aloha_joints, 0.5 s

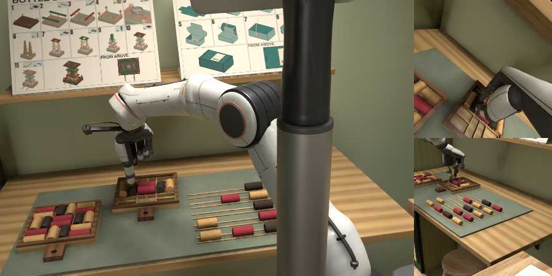R joints -26 30 74 -37 52 26, 751 287 81, 0 0 -100, 100 -3 0, 1, tips 21 50 176, 22 82 179, 9 62 105, -14 57 94, -30 56 84. Torso joints 425. Base. Camera -401 340 629, 90 -23 -36, -27 -96 -6
[-0.450, 0.517, 1.298, -0.647, 0.906, 0.451, 0.00, 0.021, 0.050, 0.176, 0.022, 0.082, 0.179, 0.009, 0.062, 0.105, -0.014, 0.057, 0.094, -0.030, 0.056, 0.084, 0.425, 0.000, 0.000, 0.000]

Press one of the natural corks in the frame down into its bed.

[-0.502, 0.623, 1.184, -0.781, 1.007, 0.640, 0.00, 0.021, 0.051, 0.176, 0.023, 0.083, 0.178, 0.009, 0.062, 0.105, -0.014, 0.058, 0.094, -0.030, 0.056, 0.084, 0.425, 0.000, 0.000, 0.000]
